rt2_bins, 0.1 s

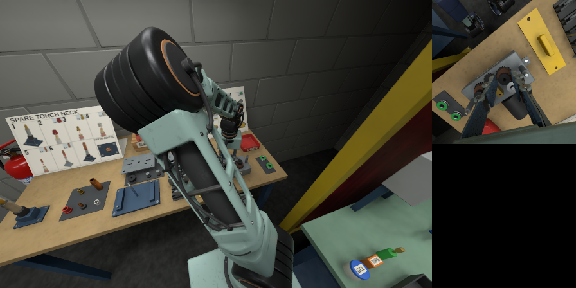R 410 -69 947, 0 0 -100, 35 94 1, 34. Base. Camera 0 111 1478, 71 -22 -67, -29 -96 0

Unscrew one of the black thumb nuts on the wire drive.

0 128 128 128 128 128 128 255 128 128 128
